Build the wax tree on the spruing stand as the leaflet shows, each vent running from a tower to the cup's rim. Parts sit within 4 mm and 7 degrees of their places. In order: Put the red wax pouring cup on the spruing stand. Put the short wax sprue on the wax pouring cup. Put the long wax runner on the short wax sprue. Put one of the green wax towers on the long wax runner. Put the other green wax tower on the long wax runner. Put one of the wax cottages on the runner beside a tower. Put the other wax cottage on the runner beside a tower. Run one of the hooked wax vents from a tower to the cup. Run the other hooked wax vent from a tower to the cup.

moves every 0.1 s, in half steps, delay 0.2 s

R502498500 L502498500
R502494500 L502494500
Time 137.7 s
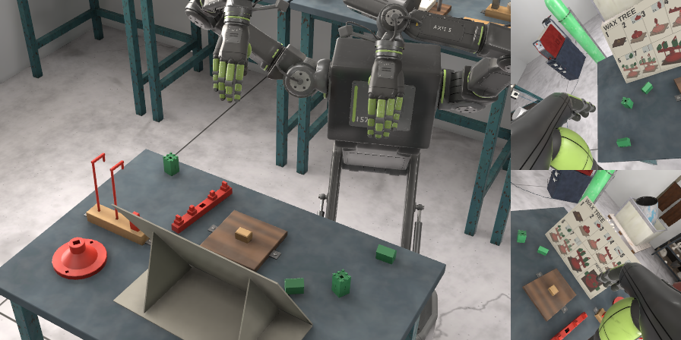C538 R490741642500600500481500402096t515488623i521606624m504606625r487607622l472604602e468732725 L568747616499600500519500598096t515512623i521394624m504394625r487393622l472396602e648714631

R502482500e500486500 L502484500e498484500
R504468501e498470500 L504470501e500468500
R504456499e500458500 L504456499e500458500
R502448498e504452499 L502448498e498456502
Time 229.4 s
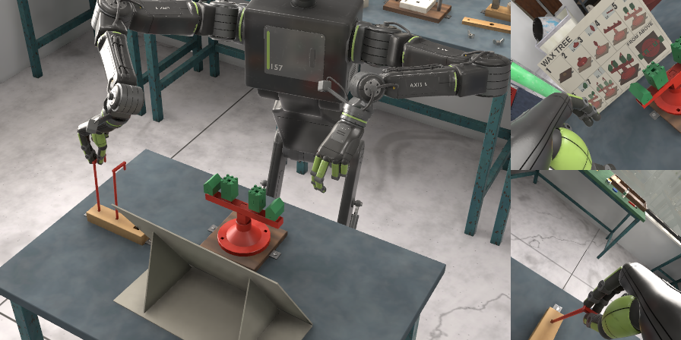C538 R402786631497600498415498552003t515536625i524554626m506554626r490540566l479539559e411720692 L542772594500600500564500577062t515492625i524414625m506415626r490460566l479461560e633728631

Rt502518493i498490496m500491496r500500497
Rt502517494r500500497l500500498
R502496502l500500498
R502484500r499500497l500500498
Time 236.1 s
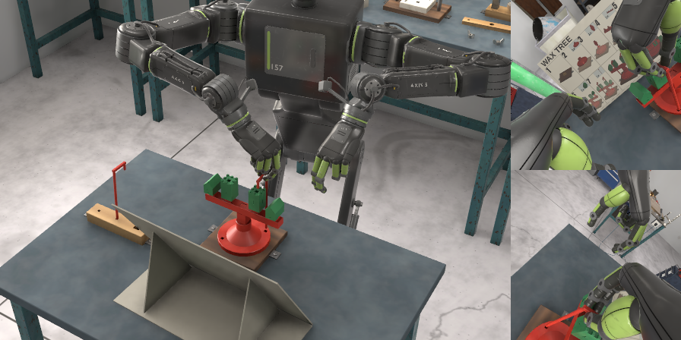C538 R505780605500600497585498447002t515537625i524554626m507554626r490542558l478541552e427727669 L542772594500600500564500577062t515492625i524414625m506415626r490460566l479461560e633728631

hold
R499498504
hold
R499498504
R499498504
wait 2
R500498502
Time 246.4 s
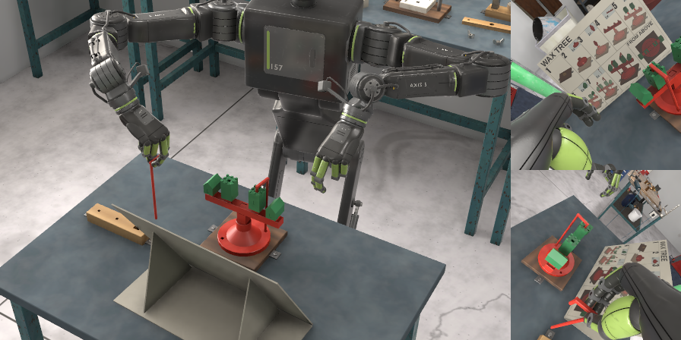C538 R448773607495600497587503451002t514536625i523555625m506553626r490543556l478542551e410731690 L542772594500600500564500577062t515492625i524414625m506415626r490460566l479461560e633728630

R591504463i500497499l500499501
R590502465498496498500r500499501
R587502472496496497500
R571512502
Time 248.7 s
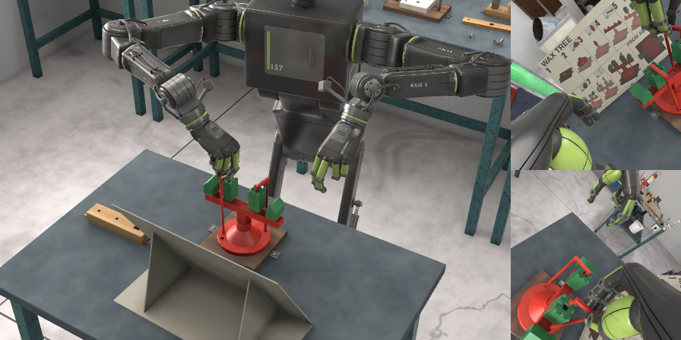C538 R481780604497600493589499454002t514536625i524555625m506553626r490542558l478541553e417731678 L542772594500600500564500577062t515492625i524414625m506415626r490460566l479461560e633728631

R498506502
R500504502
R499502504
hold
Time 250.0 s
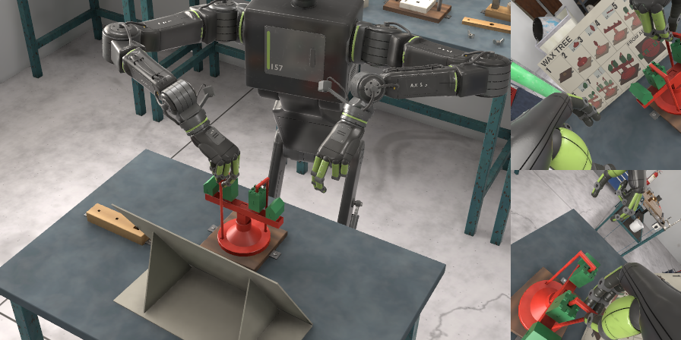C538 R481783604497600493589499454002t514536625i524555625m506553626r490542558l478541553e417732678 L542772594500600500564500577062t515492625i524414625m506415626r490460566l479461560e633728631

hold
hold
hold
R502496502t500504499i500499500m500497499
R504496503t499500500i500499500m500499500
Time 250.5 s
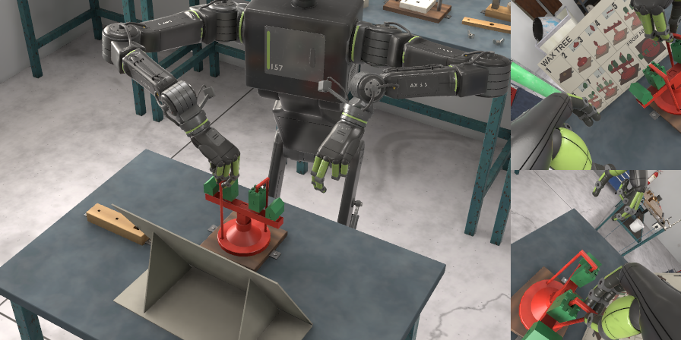C538 R481783604497600493589499454002t514536625i524555625m506553626r490542558l478541553e417732678 L542772594500600500564500577062t515492625i524414625m506415626r490460566l479461560e633728631

Rt500498500i500502500m500502500
R502494502t500496500i500504500m500504500
R500492502t500491500i500511500m500513500r500500502l500500502
R499488504t501485499i500516500m500519499r500498503l501498503
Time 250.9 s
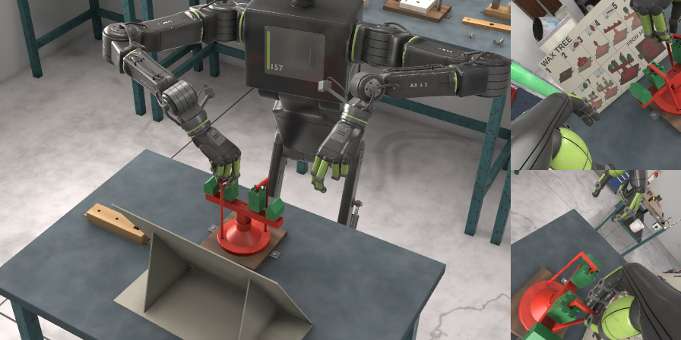C538 R482783604497600493589499454007t514534625i524556625m506556627r490542558l478541553e417732678 L542772594500600500564500577062t515492625i524414625m506415626r490460566l479461560e633728631

R499478504t501489500m500514499r500497504l501498503
R495462505r500498504l501499503
R479444514t500499500r500500502e493474515
R459434524r500500502l500500502
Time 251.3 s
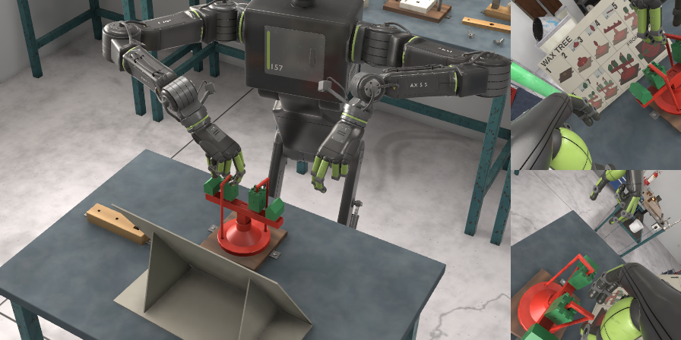C538 R482778604497600493589499454036t515521625i524572625m506573626r490539562l479539556e417730678 L542772594500600500564500577062t515492625i524414625m506415626r490460566l479461560e633728631

R438434537r500500502l500500502
R422440544
R423446542
R432454538500500500500r500501501l500500501e479488545
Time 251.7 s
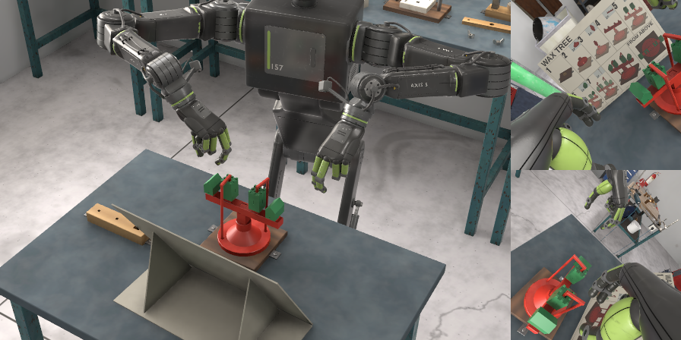C538 R467763612497600492588499453036t515521625i524572625m506573626r490539565l479539559e411726688 L542772594500600500564500577062t515492625i524414625m506415626r490460566l479461560e633728631

R450466527
R470476519
R488488510
hold
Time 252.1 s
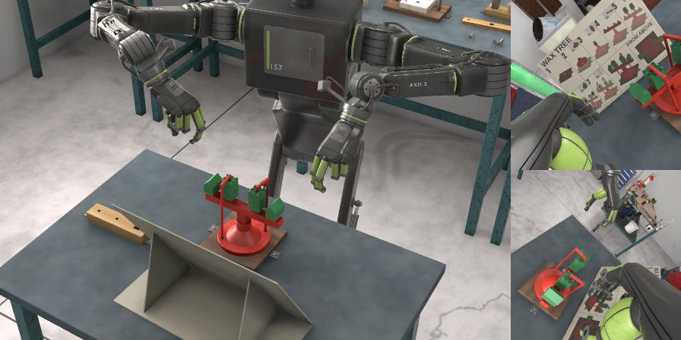C538 R457757617497600492588499453036t515521625i524572625m506573626r490540566l479539560e408725696 L542772594500600500564500577062t515492625i524414625m506415626r490460566l479461560e633728630

R500498502
hold
R504500503t500499500i500501500m500501500
R518504500500502500500
R538510495502504500500
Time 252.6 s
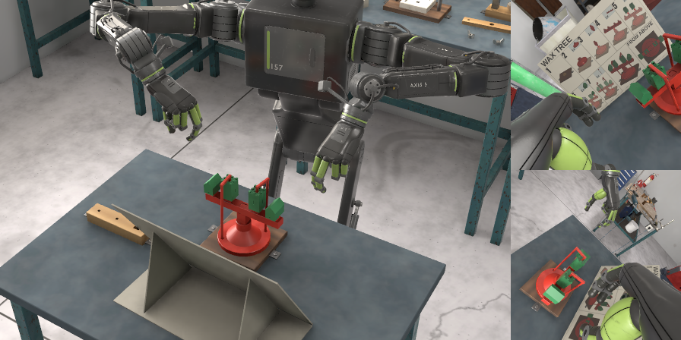C538 R458757616497600493588499453037t515521625i524573625m506573626r490540566l479539560e408725697 L542772594500600500564500577062t515492625i524414625m506415626r490460566l479461560e633728630

R562518488504508501500
R579528483504510499500
R592534479504512499500e530488453
R598536478504514501500e539482445
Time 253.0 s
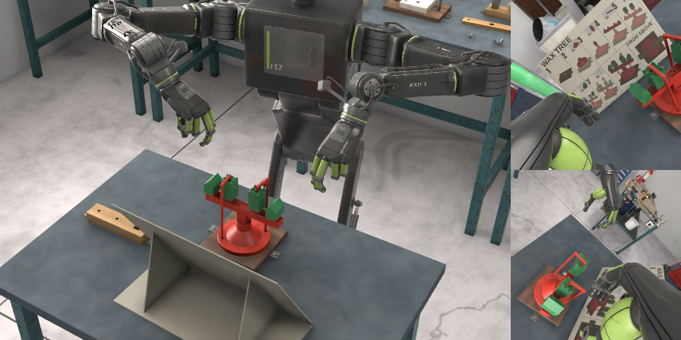C538 R469761614497600495586500449038t515520625i524573626m506574626r490540566l479539560e411724690 L542772594500600500564500577062t515492625i524414625m506415626r490460566l479461560e633728630

R598534478504514501500e546486440
R598536480504512499500e551490439
R589534481504512499500
R577528482504510501500
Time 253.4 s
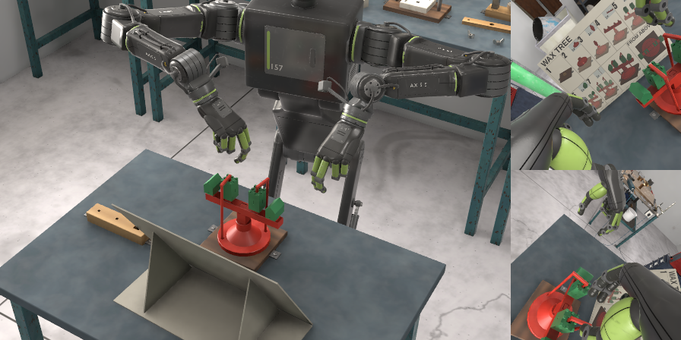C538 R491770609496600500581503441038t515520625i524573626m506574626r490540566l479539560e420721678 L542772594500600500564500577062t515492625i524414625m506415626r490460566l479461560e633728630

R557520489502508500500
R536512495500506500500
R514504501
hold
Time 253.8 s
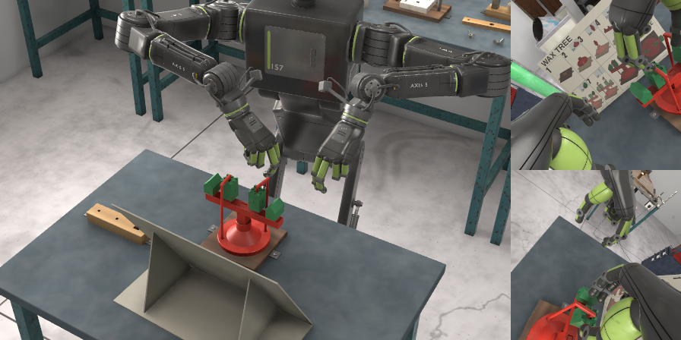C538 R504775606496600502577505436038t515520625i524573626m506574626r490540566l479539560e429720669 L542772593500600500564500577062t515492625i524414625m506415626r490460566l479461560e633728630

R499498504
hold
R500498502
hold
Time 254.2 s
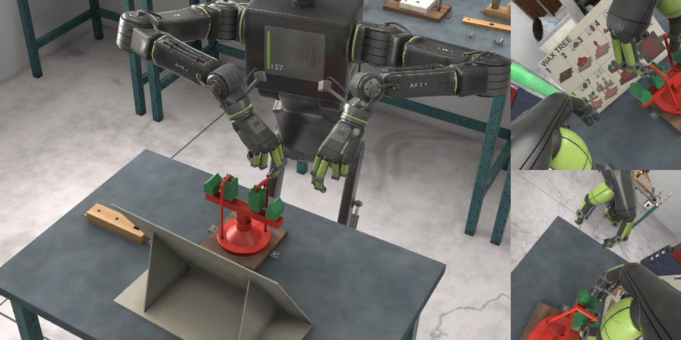C538 R504775606496600502576504436038t515520625i524573626m506574626r490540566l479539560e429720669 L542772594500600500564500577062t515492625i524414625m506415626r490460566l479461560e633728630

hold
R498498502
hold
hold
hold
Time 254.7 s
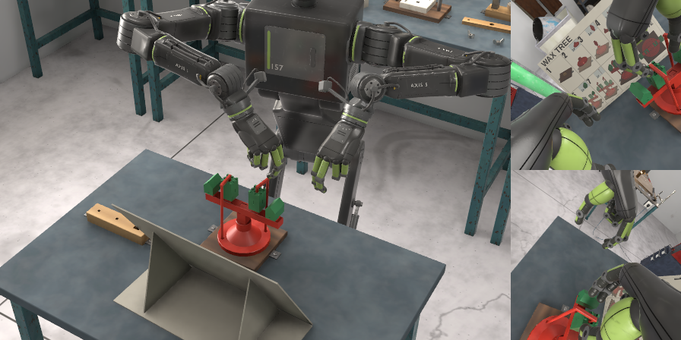C538 R504775605496600502576504436038t515520625i524573626m506574626r490540566l479539560e430720669 L542772593500600500564500577062t515492625i524414625m506415626r490460566l479461560e633728631

R506508501t500506500i500494500m500494500
R510518500502498500500
R508526500t500506500i500494500m500494500
R504528501t500505500i500494500m500494500e508508491
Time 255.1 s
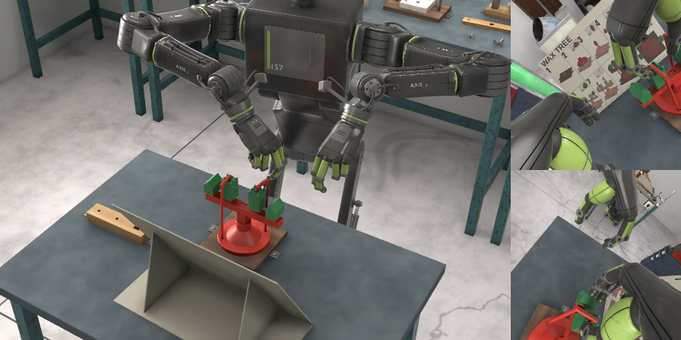C538 R506777605496600503577505436030t515525625i524569626m506569626r490540566l479539560e431721668 L542772594500600500564500577062t515492625i524414625m506415626r490460566l479461560e633728631

R500526502t500505500i500494500m500494500
R500518502t500505500i500494500m500494500
R499510504t500505500i500494500m500494500
Rt500505500i500494500m500494500
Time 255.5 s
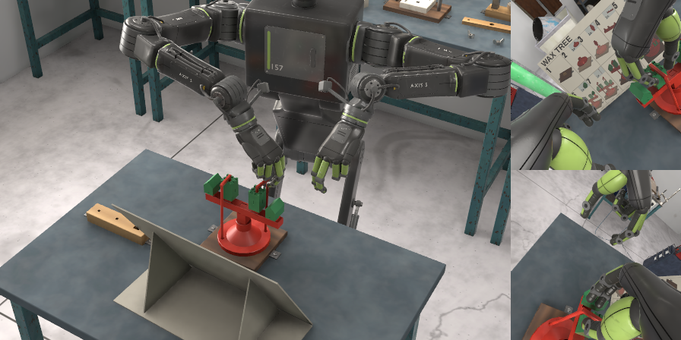C538 R506783605496600503577505437017t515530625i524562626m506562626r490540566l479539560e431723667 L542772593500600500564500577062t515492625i524414625m506415626r490460566l479461560e633728630

Rt500505500i499494500m500494500
Rt500505500i499494500m500494500
Rt500505500i500494500m500494500
Rt500503499i500498499m500498499
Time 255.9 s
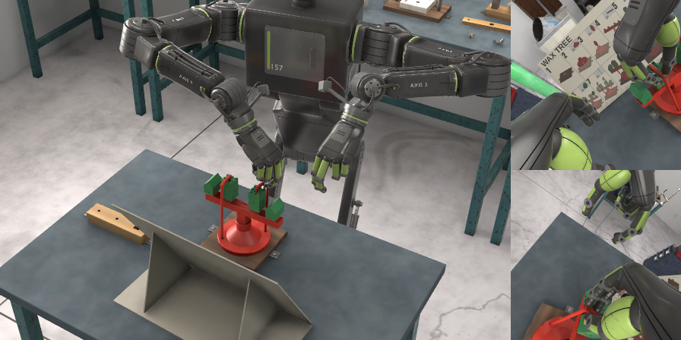C538 R506783605496600503577505437005t515536625i524555626m506555626r490540566l479539560e431723667 L542772594500600500564500577062t515492625i524414625m506415626r490460566l479461560e633728630

Rt500508497i499497498m500498498r500500499l500500499
Rt501513495i498496497m500496496r500500497l501500497
Ri499495498m500495497
Rt501512496i499493498m500494497r500500497l501501497
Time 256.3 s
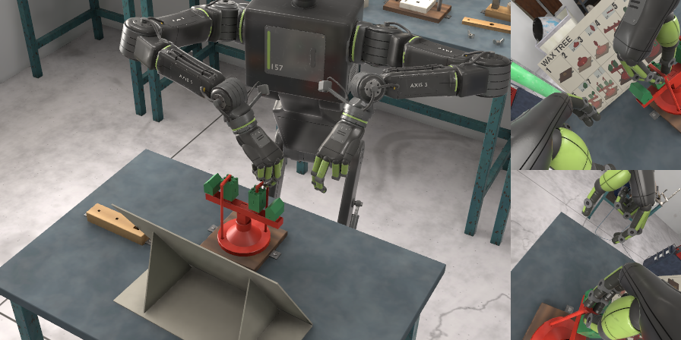C538 R506783605496600503577505436002t515537624i524555626m506554625r491540564l479539558e431723667 L542772593500600500564500577062t515492625i524414625m506415626r490460566l479461560e633728630

Rr500500497l501500497
hold
Rr499500497l500500498
hold
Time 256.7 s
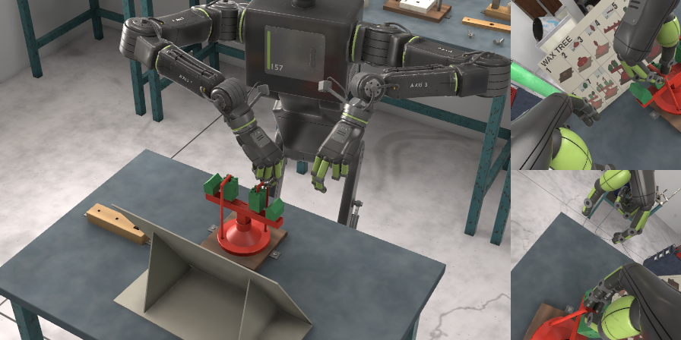C538 R506783605496600503577505436002t515537624i524554626m507554625r491540561l480539555e431723667 L542772594500600500564500577062t515492625i524414625m506415626r490460566l479461560e633728630

R499496504498496500500t501510497i498495498m499495498r500501497l500500498
R499496504498490498500t501509497l500501498
R497496506499484496500t501508497r500501498
R493498507497482495500i499495498m499496498r499501499
R493498507497484495500t501508498r499502499l500501499
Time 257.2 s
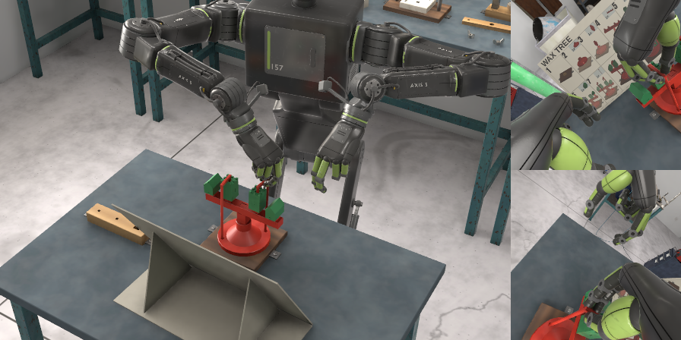C538 R506783605497600502581503442002t515537624i523554626m506554625r490541557l479540552e430725667 L542772594500600500564500577062t515492625i524414625m506415626r490460566l479461560e633728630

R495498507499488496500i500496499m500497499l500501500
Rr500501500
hold
Rr500500501
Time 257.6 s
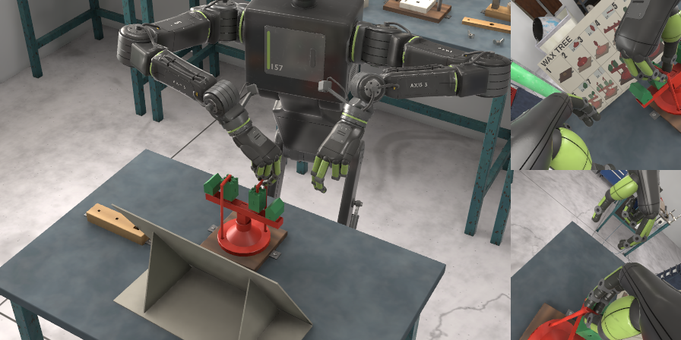C538 R505783606500600500586500449002t515537625i524554626m506554626r490542557l478541552e428728668 L542772594500600500564500577062t515492625i524414625m506415626r490460566l479461560e633728631

Rt501507498
Rt501506499i499497499m500497499
R500496502t500502500i500499500m500499500
R502496500t500499500i500501500m500501500r500500499
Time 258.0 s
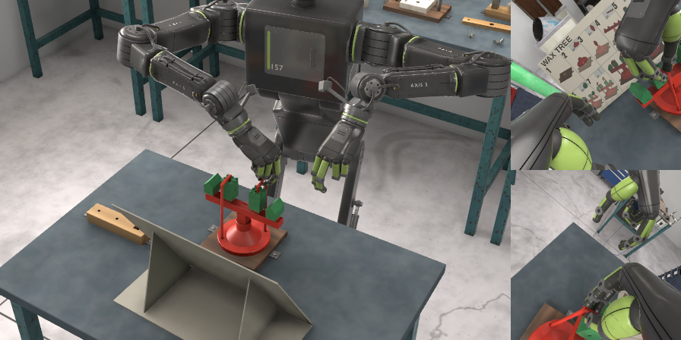C538 R506783606500600501586500449003t515536625i524554626m507554626r490542558l478541552e428728667 L542772593500600500564500577062t515492625i524414625m506415626r490460566l479461560e633728631

R502496502t500497500i500503500m500503500
R501494504t500495499i501507500m500505499
R499492504t500484499i500516499m500516499r500499504l500500502
R499490504t500487500i499514500m500516500l500500503
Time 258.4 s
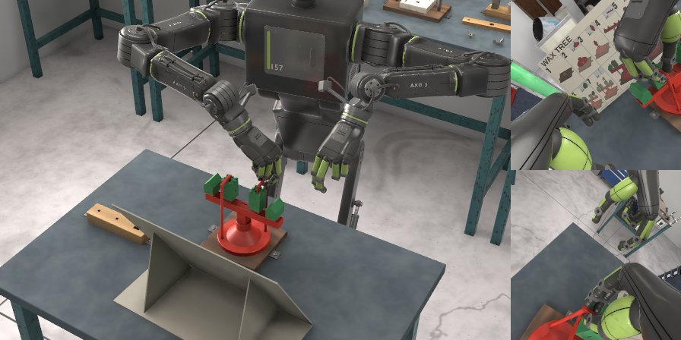C538 R506783605500600501586500449007t515534625i524556626m507556626r490542557l478541552e429728667 L542772593500600500564500577062t515492625i524414625m506415626r490460566l479461560e633728631

R497478504t500491500i499511499l500499504
R495462505r500498504
R479444514m500501500l501498504e489476516
R458432526r500499503e473470533
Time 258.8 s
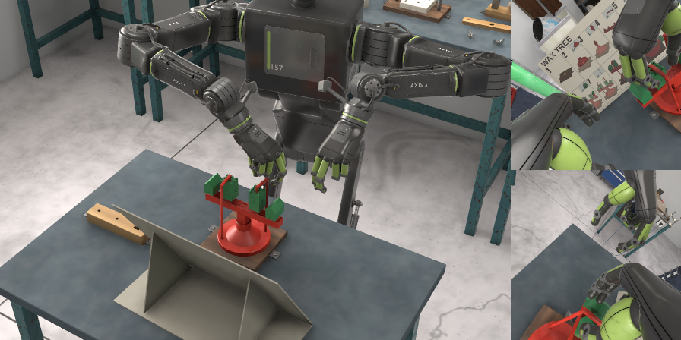C538 R506779606500600501586500449036t515521625i524572625m507573626r490541561l478541555e429726668 L542772593500600500564500577062t515492625i524414625m506415626r490460566l479461560e633728631

R437434541r500500502l501499503e458476549
R423440548e450486559
R426446547r500501501l500500501e454490558
R433452542e463492552
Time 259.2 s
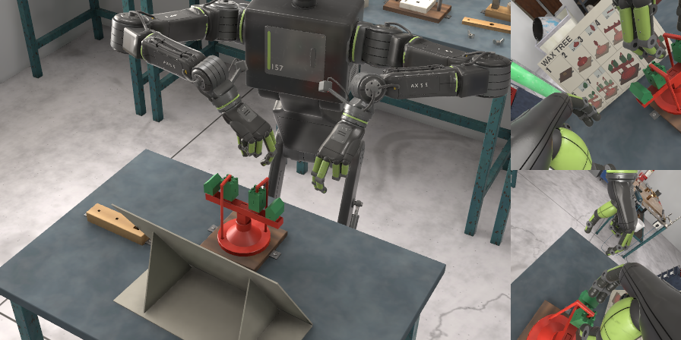C538 R494764613500600500586500449037t515520624i524573625m507573626r490540565l479539559e420721678 L542772594500600500564500577062t515492625i524414625m506415626r490460566l479461560e633728630

R453464530
R470478519
R488488510
R497494506
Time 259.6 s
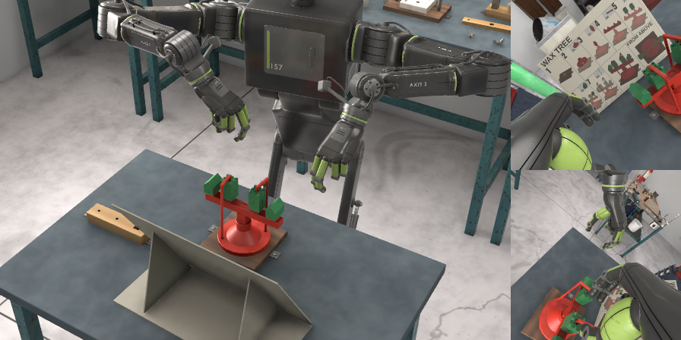C538 R483757619500600500586500449037t515520624i524573625m507573626r490540566l479539560e414720687 L542772594500600500564500577062t515492625i524414625m506415626r490460566l479461560e633728630

hold
hold
R511506496i500501500m500501500
R523514488500502500500
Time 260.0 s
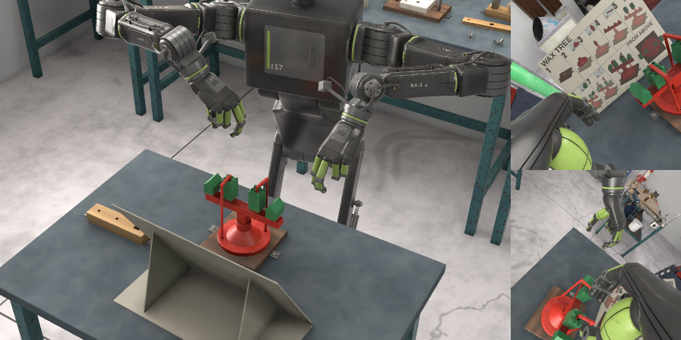C538 R482756619500600501586500449037t515520624i524573625m507573626r490540566l479539560e414720688 L542772594500600500564500577062t515492625i524414625m506415626r490460566l479461560e633728630

R537528479500506502500
R546538472500508502500
R556548466502510502500e538500452
R558550462502510502500e543502449
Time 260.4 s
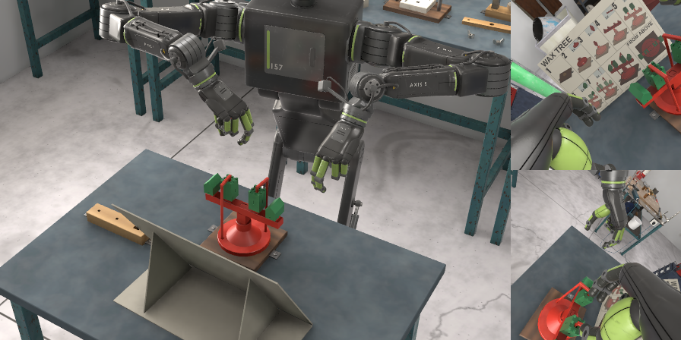C538 R489762615499600501584501446038t515520624i524574625m507574626r490540566l479539560e418720681 L542772594500600500564500577062t515492625i524414625m506415626r490460566l479461560e633728630

R555546468500508502500e542504453
R546540472500508500500
R532528482500506500500
R518516489
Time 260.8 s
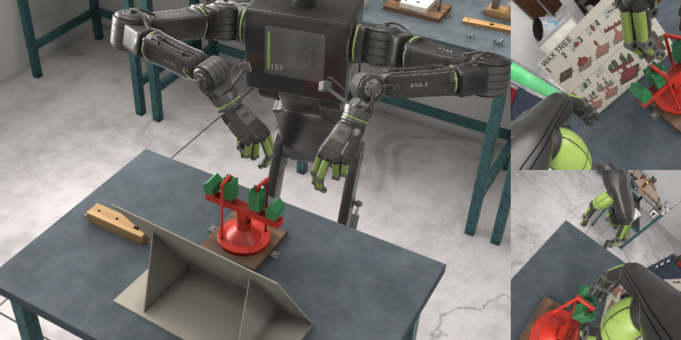C538 R502774607498600503580504440038t515520624i524574625m507574626r490540566l479539560e427721671 L542772593500600500564500577062t515492625i524414625m506415626r490460566l479461560e633728630

R509506498498502500500
hold
hold
hold
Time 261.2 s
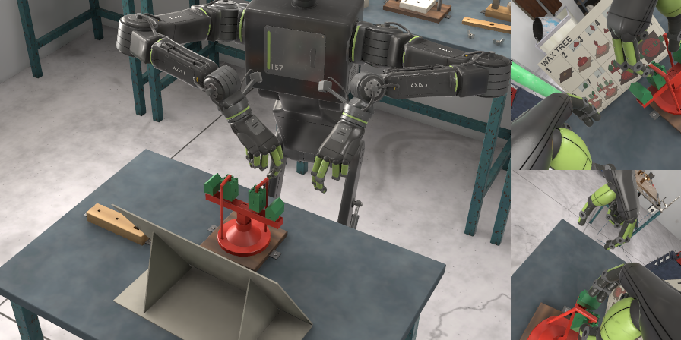C538 R504775605498600502579503439038t515520624i524574625m507574626r490540566l479539560e429722669 L542772594500600500564500577062t515492625i524414625m506415626r490460566l479461560e633728630

R504508501t500505500i500496500m500494500
R508518500500498502500
R508526500t500505500i500496501m500494500
R506528499t500505500i500496501m500494500
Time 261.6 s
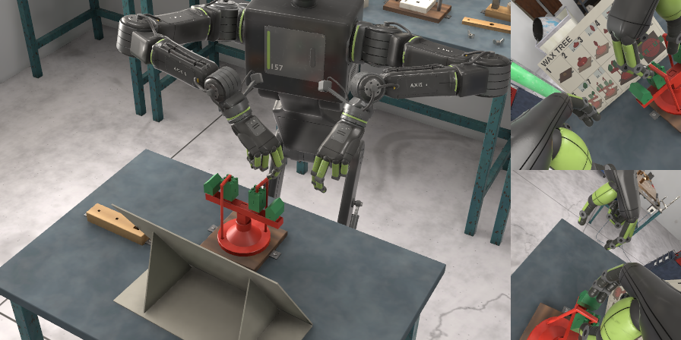C538 R505777605497600502580504440031t515524624i524571625m507569626r490540566l479539560e430722668 L542772594500600500564500577062t515492625i524414625m506415626r490460566l479461560e633728631

R502526502i500495500m500494500
R499518504t500504500i500493500m500494500
R497508504500500500500t500504500i500493500m500494500
Rt499504500i500494500m500494500
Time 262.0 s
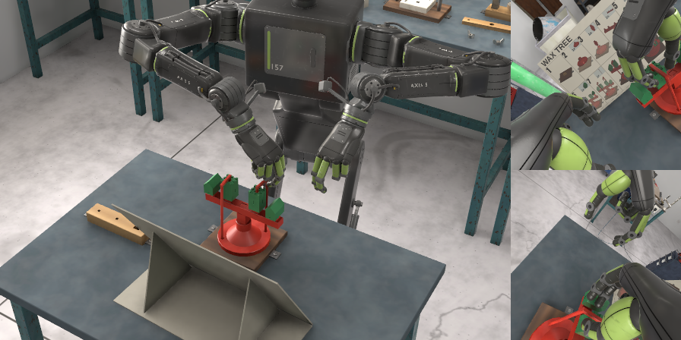C538 R506783605497600502580504440018t516529625i524564626m507562626r490540566l479539560e430725667 L542772593500600500564500577062t515492625i524414625m506415626r490460566l479461560e633728630

Rt499505500i499493500m500494500
Rt500505500i499493500m500494500
Rt500505500i500493500m500494500
Rt500505500i500493499m500495499
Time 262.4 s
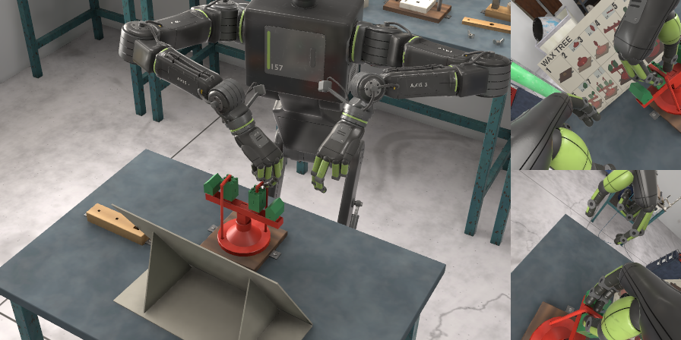C538 R506783605496600503580504440007t515534625i524557626m507555626r490540566l479539560e430725667 L542772594500600500564500577062t515492625i524414625m506415626r490460566l479461560e633728630

Rt500503499i500497499m499498499
Rt501508497i499497498m499497497r500500499l500500499
Rt502513495i499496497m499495496r500500497l501500497
Rm500494497
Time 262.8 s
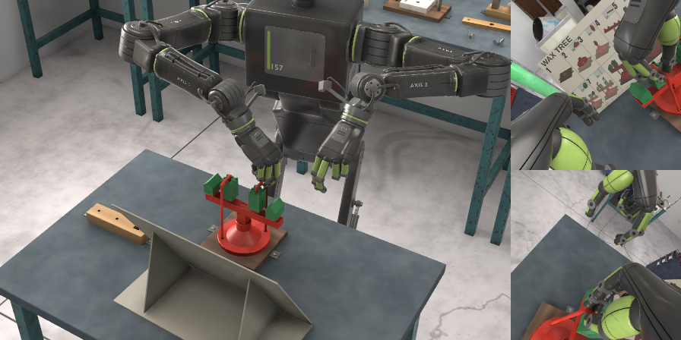C538 R506783605496600503580504440003t515535625i524553626m506553626r490540566l479539560e430725667 L542772593500600500564500577062t515492625i524414625m506415626r490460566l479461560e633728630

Ri498494498r500500497l501501497
Rr500500497l501500497
Rt501510497l500500498
R500496502500496500500t501509497i499495498r500500497l500500498
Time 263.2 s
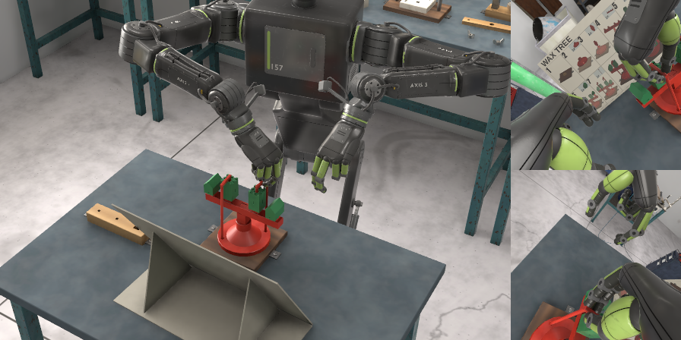C538 R506783605496600503580504440002t515536624i524554626m507553626r490540562l479540556e430725667 L542772593500600500564500577062t515492625i524414625m506415626r490460566l479461560e633728630

R500496502498492498500m499495498l500500498
R499498506496488497500t500508498r500501497l500501498e496508501
R497498507496486497500i499496499m499496498l500501498
R497498507498488498500t500508498
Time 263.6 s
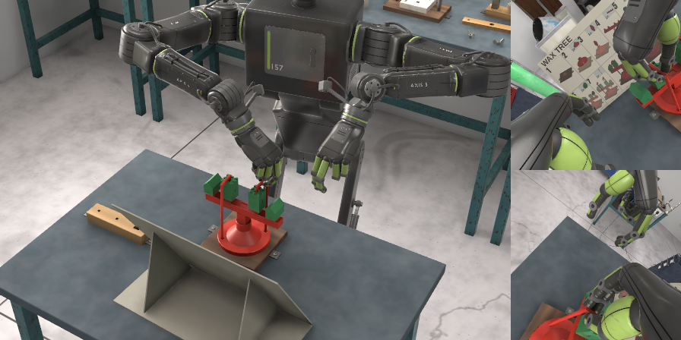C538 R506783605497600501583503444002t515536624i524553625m507553626r490540559l479540553e430726667 L542772593500600500564500577062t515492625i524414625m506415626r490460566l479461560e633728630

R497498506498492498500t501508498i499497499r499502499l500501499
hold
R499498504500498500500
Rt501507498r500500501l500500501
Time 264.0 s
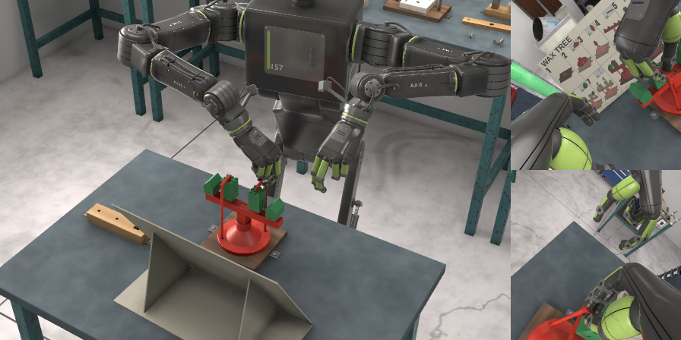C538 R506783605499600500587501450002t515536625i523554626m506553625r490542557l478541552e429728667 L542772594500600500564500577062t515492625i524414625m506415626r490460566l479461560e633728630

Rm500497499
hold
hold
hold
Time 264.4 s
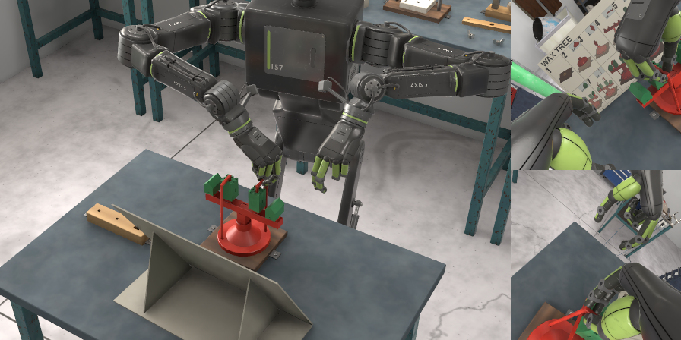C538 R506783605499600500587501450003t515536625i523554626m507553626r490542558l478541553e429728667 L542772593500600500564500577062t515492625i524414625m506415626r490460566l479461560e633728631

R497498504
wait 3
R502498502t500504499i500498499m500498499
R502496502t500501500i500499500m500499500
Rt500498500i500502500m500502500
R499494504t500496500i500504500m500505500
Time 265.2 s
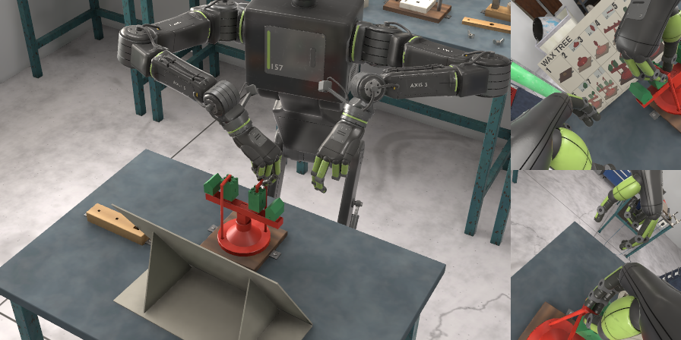C538 R506783605499600500587501450003t515535625i524554626m507553626r490542558l478541553e429728667 L542772593500600500564500577062t515492625i524414625m506415626r490460566l479461560e633728631

R499492504t500490499i500511500m500515500r500500502l500500501
R499488504t500484499i500518500m500516499
R500476502t500490500i500514500m500514500r500497504l501498503
R495462505m500507499r500498504l501498504
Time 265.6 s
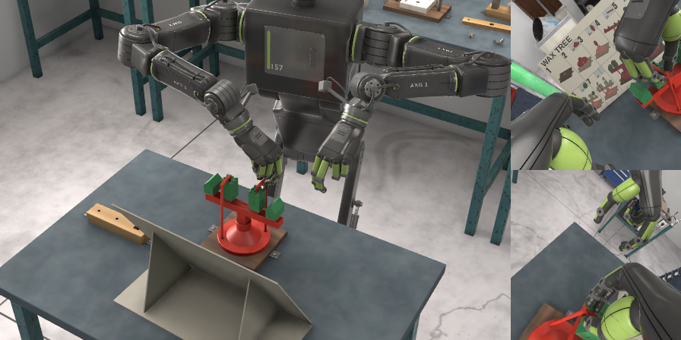C538 R506782606499600500587501450025t515526624i524565626m507566626r490542559l478541553e429728667 L542772593500600500564500577062t515492625i524414625m506415626r490460566l479461560e633728631

R478446516r500498504l500500503
R456434528r500500502l500500503e471472535
R435432538r500500502e458476549
R424436546r500500502l501499502e452482558
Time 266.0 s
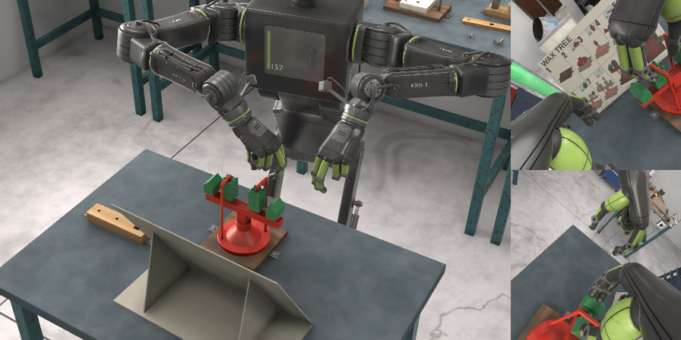C538 R503773607499600500587501450037t515521625i524573626m507573625r490540564l478540557e426723671 L542772593500600500564500577062t515492625i524414625m506415626r490460566l479461560e633728631

R426444547e454488560
R435452540r500501501e466492548
R451464529e477496536
R470476519
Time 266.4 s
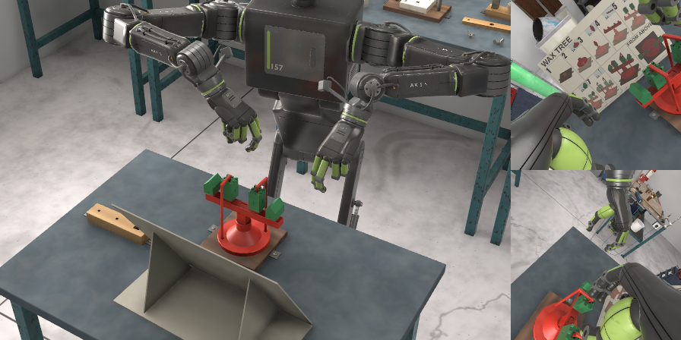C538 R488760616499600500586501450037t515521625i524573626m507573625r490540566l479539559e416720684 L542772594500600500564500577062t515492625i524414625m506415626r490460566l479461560e633728631

R486488509
hold
hold
hold
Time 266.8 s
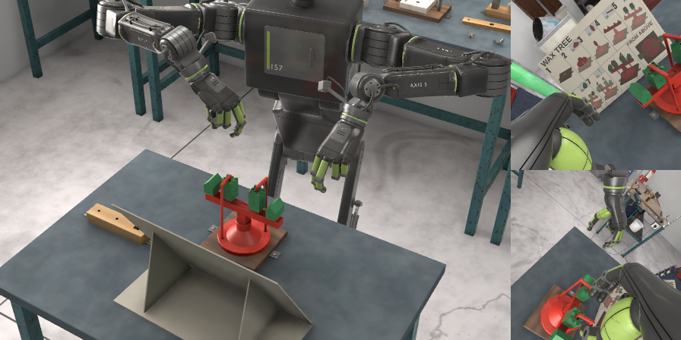C538 R482756619499600500587501450037t515521625i524573626m507573625r490540566l479539559e414720687 L542772594500600500564500577062t515492625i524414625m506415626r490460566l479461560e633728630

hold
hold
hold
hold
